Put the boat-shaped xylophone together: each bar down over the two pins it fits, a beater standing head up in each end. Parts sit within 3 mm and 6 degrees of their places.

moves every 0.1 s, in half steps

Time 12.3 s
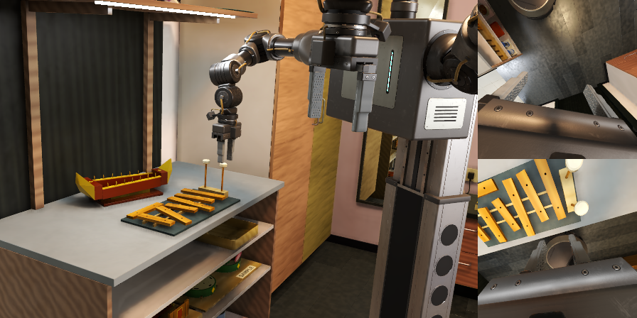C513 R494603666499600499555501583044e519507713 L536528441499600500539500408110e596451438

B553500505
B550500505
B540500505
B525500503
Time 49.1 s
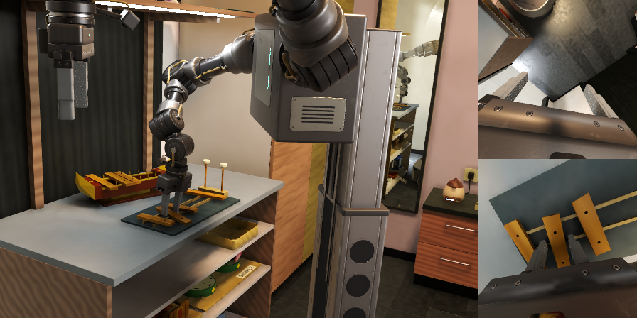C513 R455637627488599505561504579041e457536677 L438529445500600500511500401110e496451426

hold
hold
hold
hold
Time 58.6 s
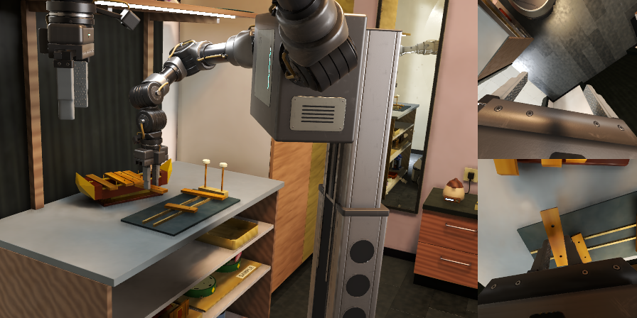C513 R438620644501600500558500582027e461519687 L438529445500600500511500401110e496451426

R469476604501514501500
R470480602500516500500
R470486605500516500500
R470492605500516500500e532484525
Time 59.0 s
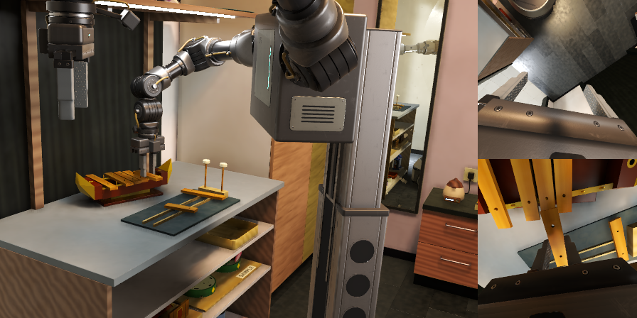C513 R432617662500600499565500576027e471515696 L438529445500600500511500401110e496451426

R469498607501514501500e521490516
R469500607501514501500e517492512
R470504600501514501500
R475506584501512501500
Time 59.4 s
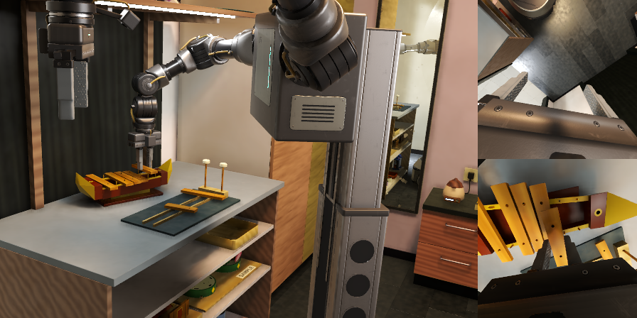C513 R425617685500600500573500568027e475514699 L438529445500600500511500401110e496450426

R483510563500510500500
R489516535
R495516515
R498508504503500500500
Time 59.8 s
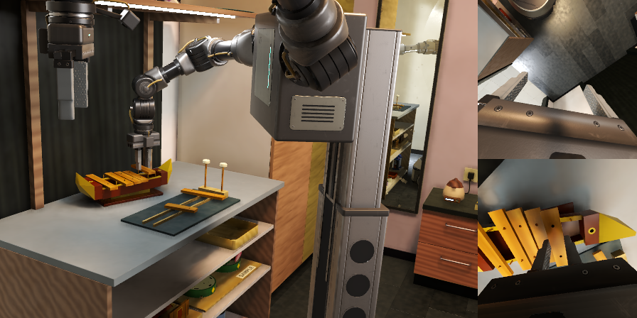C513 R423620692500600499575500566027e474515698 L438529445500600500511500401110e496450426

hold
hold
hold
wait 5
R500504500
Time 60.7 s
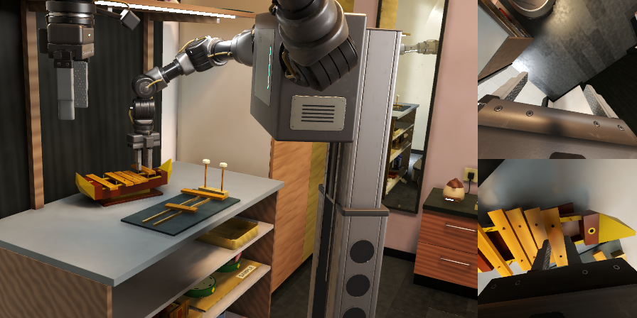C513 R423620692500600500575500566027e473516698 L438529445500600500511500401110e496450426

R500508500
R500512500
R500514500
R500514500
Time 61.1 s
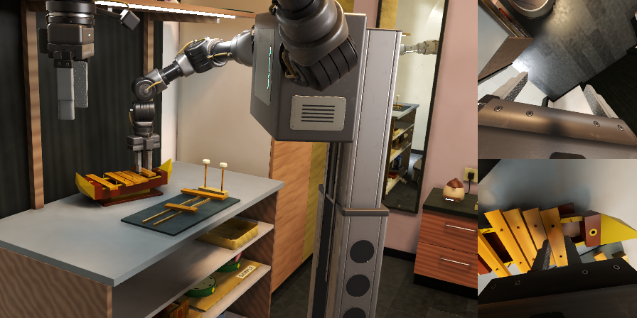C513 R423622692500600500575500566027e473517697 L438529445500600500511500401110e496450426

R500512500
hold
hold
R500500500
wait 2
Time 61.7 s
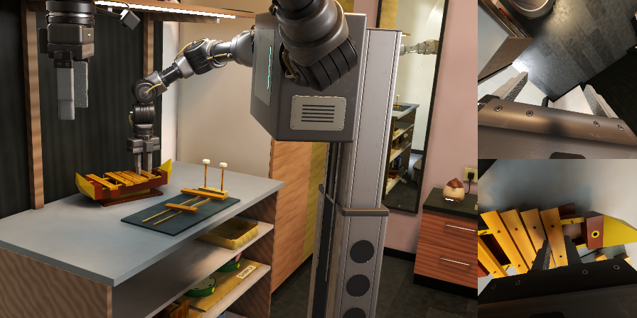C513 R423624692500600500575500566027e472518697 L438529445500600500511500401110e496450426

R500500500500500500510
hold
hold
hold
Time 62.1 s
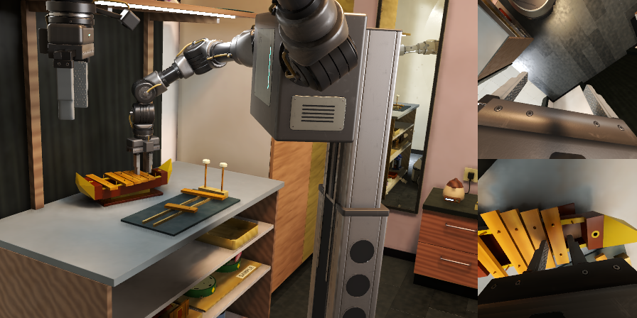C513 R423624692500600500575500566037e472518697 L438529445500600500511500401110e496450426

R504490496
R509472489500498500500
R525464468500490500504
R547472436499482501500
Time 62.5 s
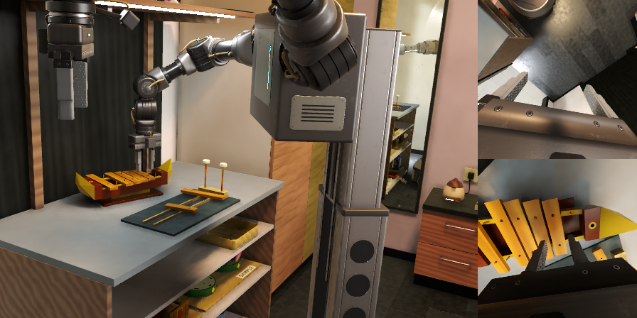C513 R427619688500600500572500569041e475515699 L438529445500600500511500401110e496450426

R565490414500476500500
R569506404500472500500
R569518404499472499500e500504500
R571526403499472499500
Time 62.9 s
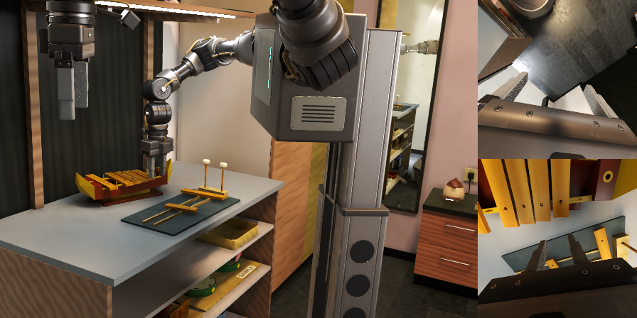C513 R440621669500600500558500581041e478515701 L438529445500600500511500401110e496450426

R569528404499474499500
R571528406499474499500
R568526409500474500500
R563524415500476500500
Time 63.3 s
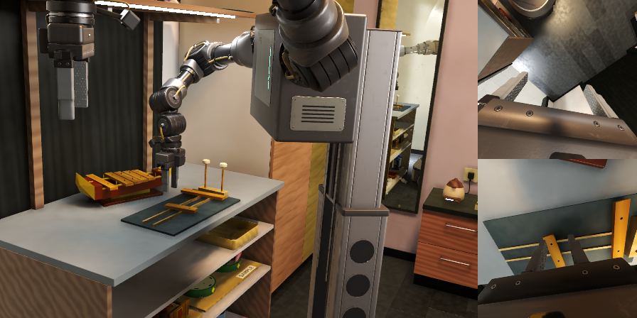C513 R454626650500600501543500590041e474520697 L438529445500600500511500401110e496451426

R548526435500482500500
R529526458499488499500
R513522482
hold
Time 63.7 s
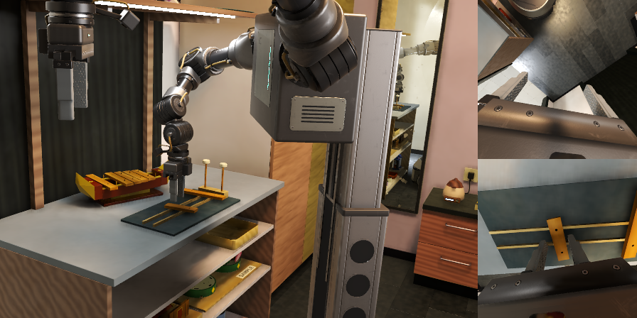C513 R459631643500600500536500593041e469526693 L438529445500600500511500401110e496451426

hold
hold
hold
hold
R499514501e496504496
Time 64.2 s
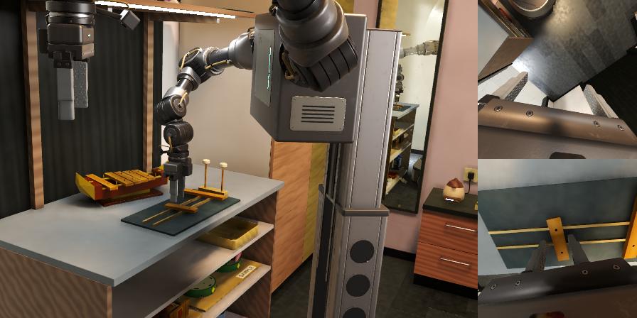C513 R459631643500600500536500593041e469526693 L438529445500600500511500401110e496451426

R499526501500500503500e495510491
R500530500
R500524500
R500516500
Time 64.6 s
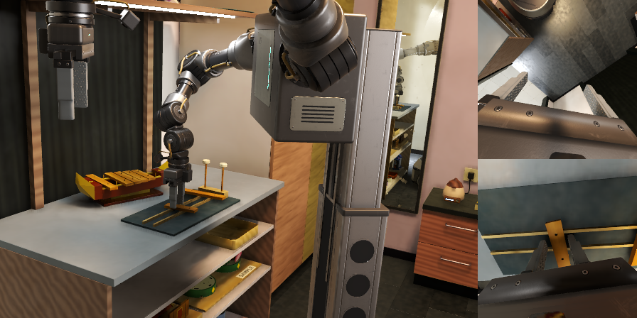C513 R459636643499600500536500593041e468528692 L438529445500600500511500401110e496451426

R500510500
hold
hold
hold
R500500500500500500460
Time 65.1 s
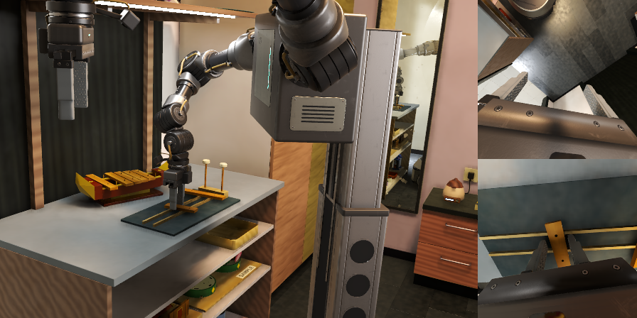C513 R459637643499600500536500593041e468529691 L438529445500600500511500401110e496451426

hold
hold
hold
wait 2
R500488500
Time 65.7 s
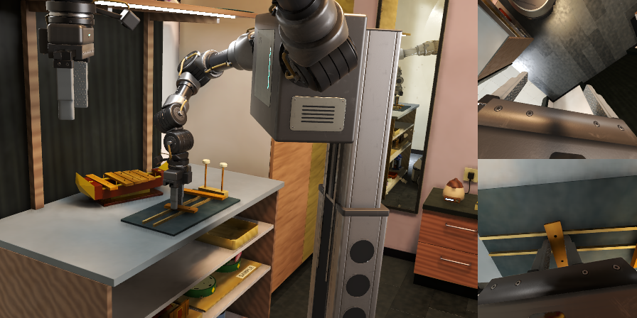C513 R459637643499600500536500593027e468529691 L438529445500600500511500401110e496451426

R501466501
R491448517500504500500
R476440545500510500500
R458442572499516499500
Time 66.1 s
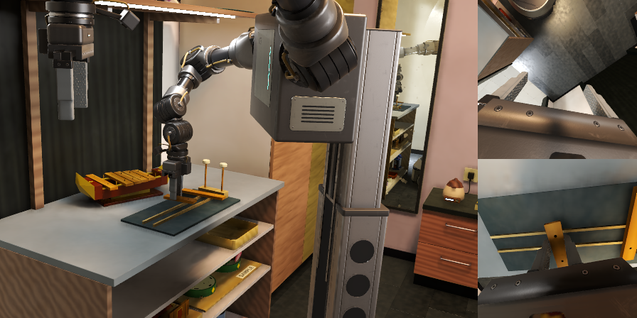C513 R457629647499600500539500592027e472523695 L438529445500600500511500401110e496451426

R449452589499522499500
R446462598501524499500
R445464602501524499500
R443468600500524500500
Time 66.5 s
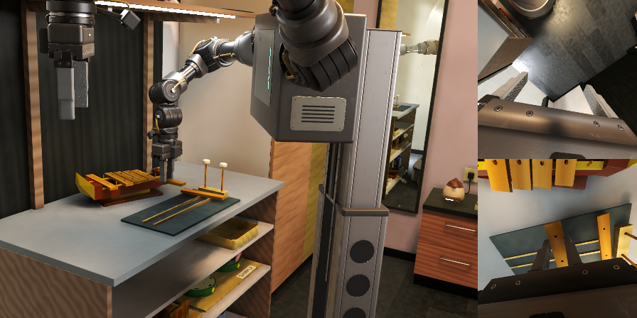C513 R447620665500600500552500585027e481516702 L438529445500600500511500401110e496451426

R443476600500526500500
R443486600501526501500e503488503
R442496602503526500500e490494495
R444502597501524501500e480498491
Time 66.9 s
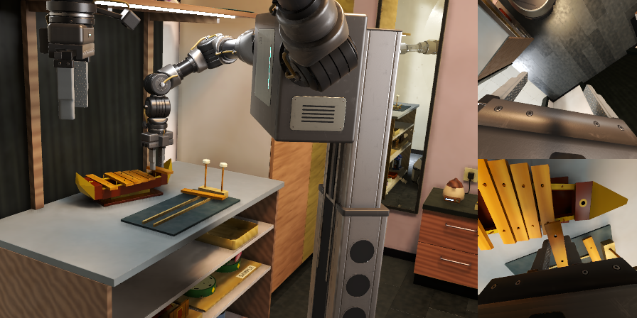C513 R435617685500600499567500574027e483513703 L438529445500600500511500401110e496451426

R451506588500522500500
R463508565501516501500
R479516539
R491516517503504500500
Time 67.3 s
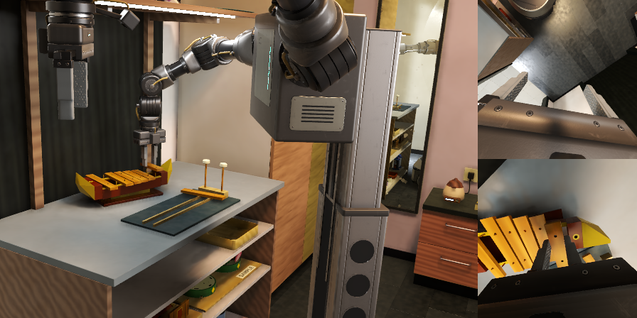C513 R427619699500600500575500566027e478514701 L438529445500600500511500401110e496451426

hold
R500502500500500500500
hold
hold
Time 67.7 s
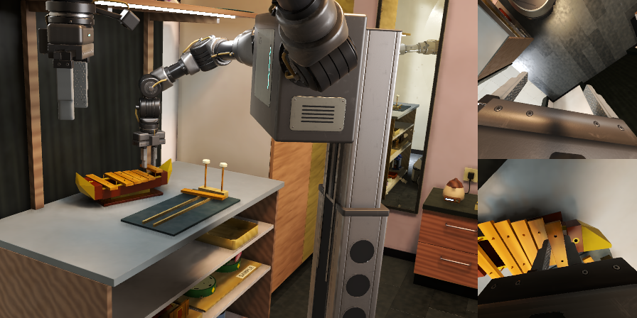C513 R427620700500600500575500566027e478515701 L438529445500600500511500401110e496451426

hold
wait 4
R499502499
R497506500500502500500
R497510500
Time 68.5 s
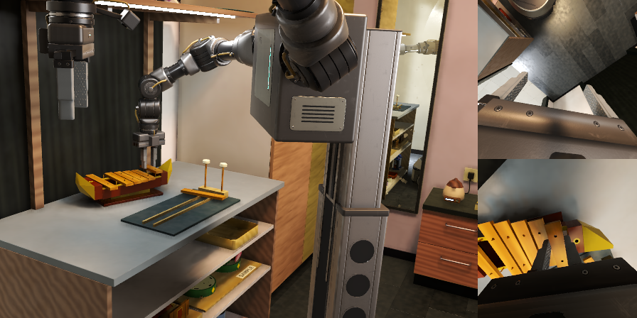C513 R427621700500600500576500565027e477515700 L438529445500600500511500401110e496451426

R500512500
R501512499
R500512500
R500508500
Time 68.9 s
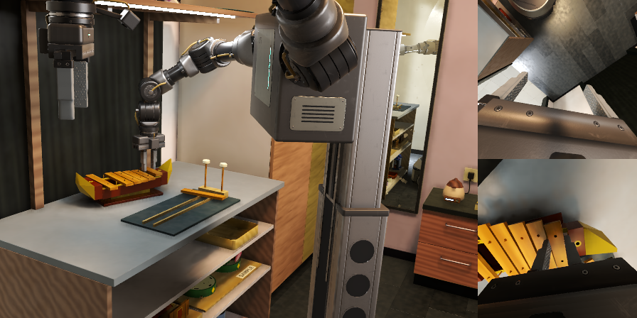C513 R427623700500600500576500565027e476517700 L438529445500600500511500401110e496451426

hold
hold
hold
R500498500500500500510
hold
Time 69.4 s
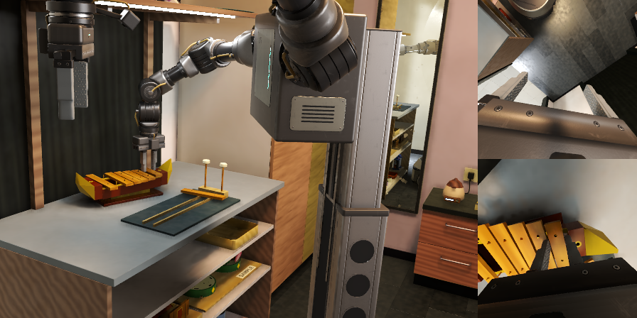C513 R427623700500600500576500565036e476517699 L438529445500600500511500401110e496451426

hold
hold
R503490500
R507472499
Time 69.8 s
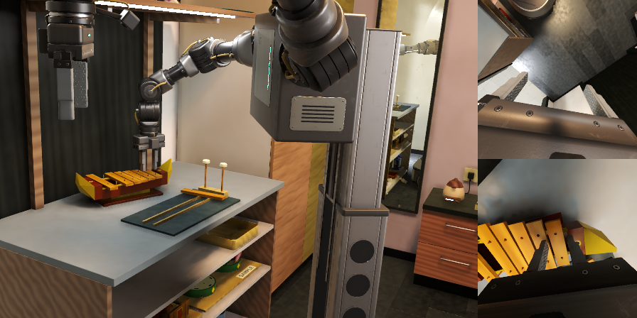C513 R427622700500600500576500565037e477517700 L438529445500600500511500401110e496451426

R524454496500500500514
R554442493
R581442490
R597450489
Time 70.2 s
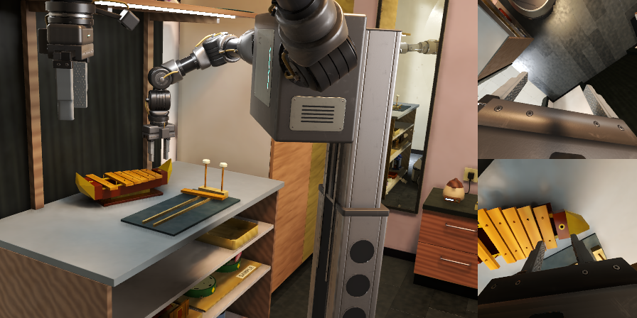C513 R439611698500600500576500565051e488511706 L438529445500600500511500401110e496451426

R604462487
R605472486
R608478486
R609482487
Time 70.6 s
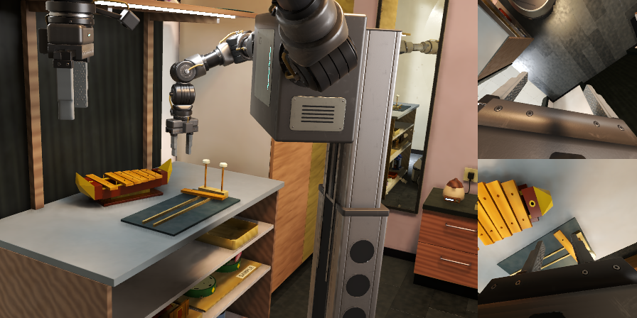C513 R460606696500600501576500565051e508508712 L438529445500600500511500401110e496451426

R606488487e599496508
R601492487499498499500
R578500489
R551508493
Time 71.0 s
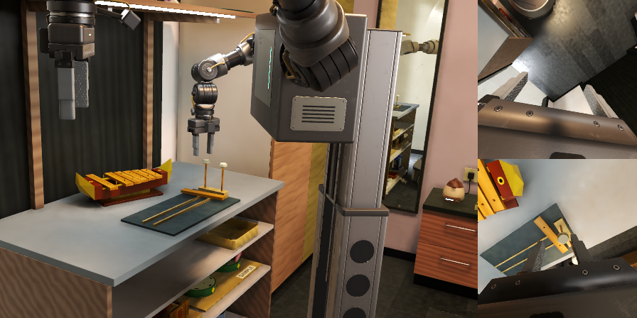C513 R478605694500600500575500566051e526507714 L438529445500600500511500401110e496451426

R526512495
R510508499500500500500
hold
hold
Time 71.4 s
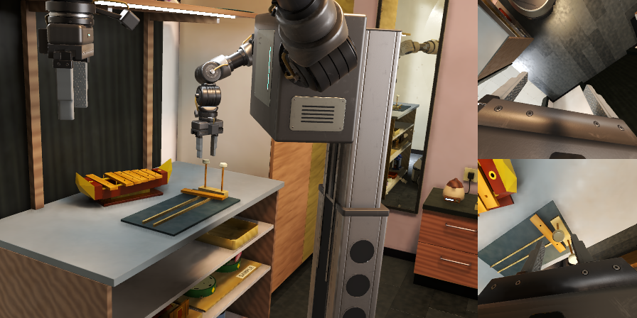C513 R480606693500600500575500566051e529507714 L438529445500600500511500401110e496451426

hold
hold
hold
R497514503
R496530504
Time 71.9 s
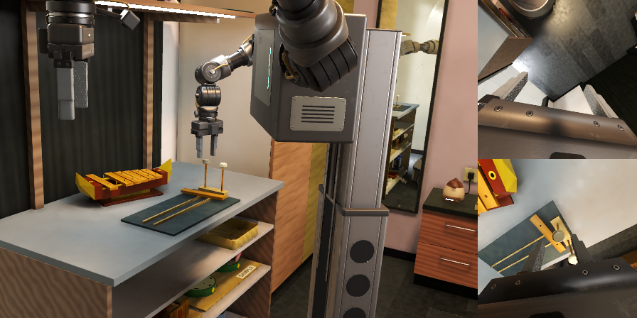C513 R480607693500600500575500566051e528507714 L438529445500600500511500401110e496451426

R497546506
R500552503
R500552500
R500548500
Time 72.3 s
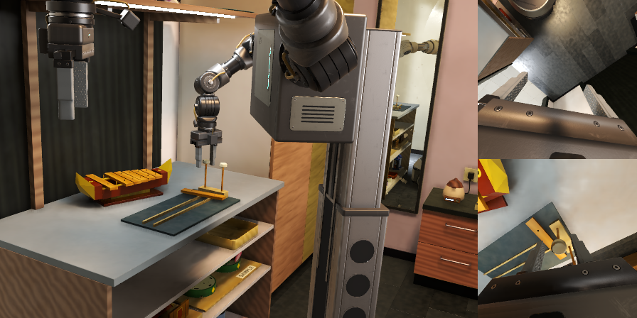C513 R479617694500600500575500566051e522508714 L438529445500600500511500401110e496451426

R500534500
R500520500
hold
hold
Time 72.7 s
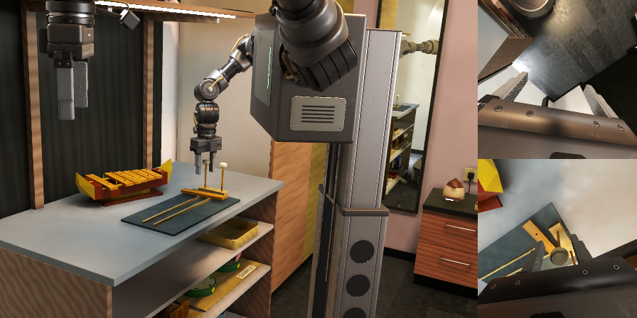C513 R479622694500600500575500566051e519509714 L438529445500600500511500401110e496451426

hold
R500500500500500500460
R500500500500500500460
R500500500500500500460
